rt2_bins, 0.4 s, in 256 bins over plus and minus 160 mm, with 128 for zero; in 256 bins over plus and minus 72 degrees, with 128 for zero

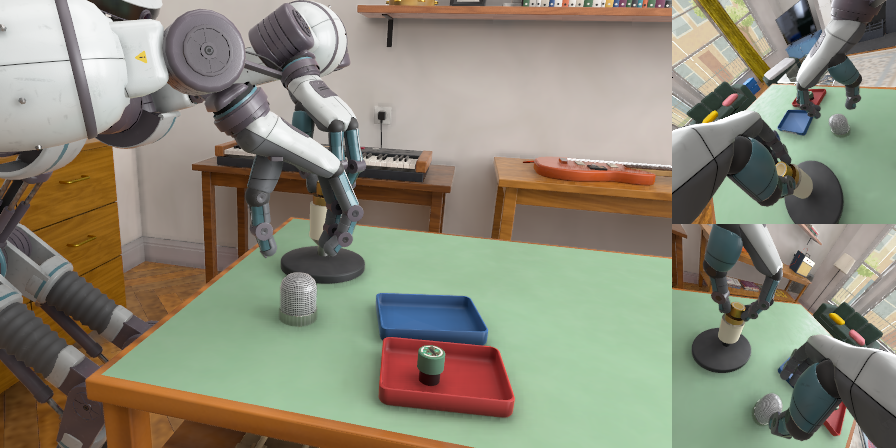R 647 -388 109, 0 0 -100, 89 45 1, 58, tips 21 19 153, 30 97 154, 6 97 154. L 648 -209 144, 2 0 -100, -84 53 -1, 18, tips 22 -37 153, 30 -76 154, 6 -76 154. Camera 780 -1011 323, -13 95 -29, 99 15 3

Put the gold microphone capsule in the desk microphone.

0 128 128 128 128 128 128 130 128 128 128 128 128 128 128 128 128 128 127 131 128 128 128 213 127 142 132 129 118 131 128 124 129
